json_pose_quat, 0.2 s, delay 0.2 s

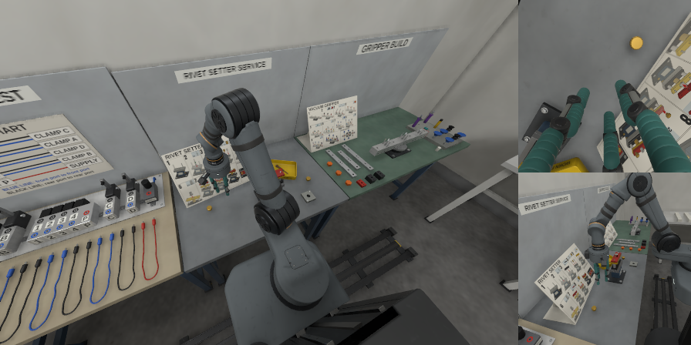R 516 101 155, 0 -1 -100, 21 98 -1, 43. Camera 11 138 823, 60 -26 -75, -40 -92 0
{"arm": {"position": [0.516, 0.101, 0.155], "rotation": [0.002, 0.107, 0.994, -0.003], "gripper": 0.043}}

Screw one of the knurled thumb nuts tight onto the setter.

{"arm": {"position": [0.529, 0.180, 0.108], "rotation": [0.002, -0.115, 0.993, 0.002]}}
